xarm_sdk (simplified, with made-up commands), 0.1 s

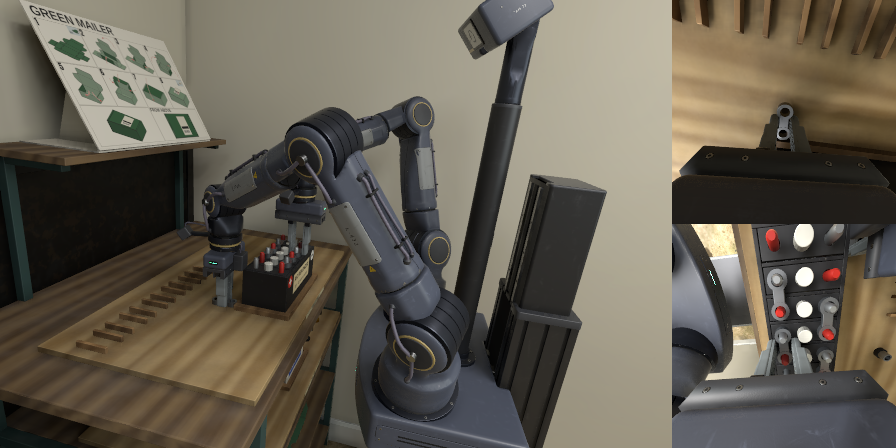R 361 -59 119, -1 0 -100, 100 -2 -1, 21. L 485 73 26, 0 0 -100, 5 -100 0, 16. Base. Camera 131 786 449, 16 -94 -29, -98 -20 10
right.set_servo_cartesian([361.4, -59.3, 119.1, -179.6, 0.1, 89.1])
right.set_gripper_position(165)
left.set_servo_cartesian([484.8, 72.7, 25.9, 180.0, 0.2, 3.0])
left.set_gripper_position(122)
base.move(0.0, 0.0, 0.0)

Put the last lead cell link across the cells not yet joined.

right.set_servo_cartesian([361.4, -59.4, 120.4, -179.5, 0.0, 89.1])
right.set_gripper_position(237)
left.set_servo_cartesian([484.8, 72.7, 26.5, 180.0, 0.1, 3.0])
left.set_gripper_position(63)
base.move(0.1, 0.0, 0.0)
